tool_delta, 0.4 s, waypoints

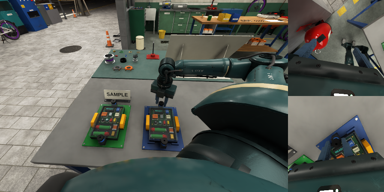R 92 422 385, 0 100 -1, 89 0 -45, 33. L -568 242 -16, 0 100 0, 80 0 60, 110. Base. Head -37 44. Camera 479, 0 69 72, 100 0 0

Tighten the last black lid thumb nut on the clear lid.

R500500501500500392500 L500500500 B500500500
